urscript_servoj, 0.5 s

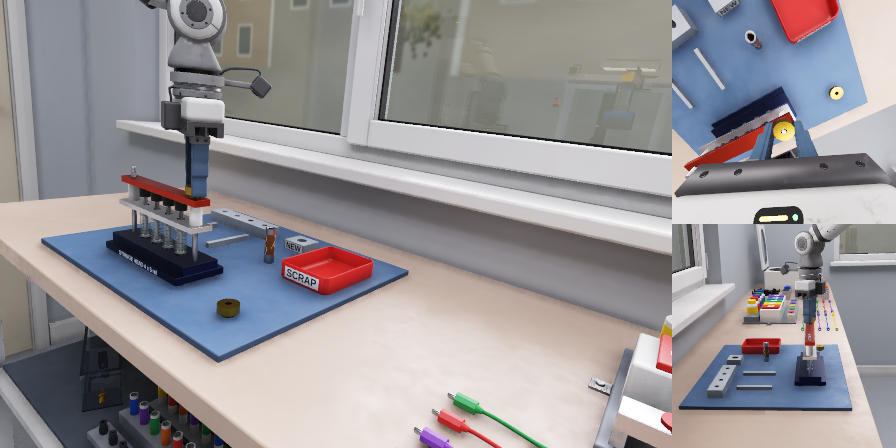R joints 39 19 103 0 57 165, 448 -319 154, 0 -1 -100, -41 -91 0, 28. Torso joints 429. Base. Camera 68 -847 284, 78 57 -26, 61 -79 10
servoj([0.6873, 0.3366, 1.8000, -0.0019, 0.9987, 2.8758])
rq_move(190)
set_torso([0.429])
set_base([0.000, 0.000, 0.0000])

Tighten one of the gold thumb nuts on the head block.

servoj([0.6872, 0.3372, 1.7999, -0.0020, 0.9986, 2.8770])
rq_move(154)
set_base([0.000, 0.000, 0.0001])
